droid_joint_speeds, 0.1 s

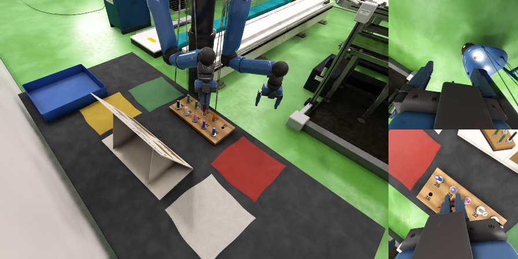R joints -47 16 105 -15 -99 30, 466 120 136, 44 9 -89, 21 -98 0, 13. L joints 53 -10 121 0 -111 -53, 250 440 32, 0 0 -100, 0 -100 0, 94. Torso joints 725. Base. Camera 1181 192 786, -65 -11 -75, -20 98 3

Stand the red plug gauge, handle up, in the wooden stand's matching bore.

[-0.25, 0.44, -0.67, -0.07, 0.15, 0.26, 1.00, 0.00, 0.00, 0.00, 0.00, 0.00, 0.00, 0.00, 0.000, 0.000, 0.000, 0.00]
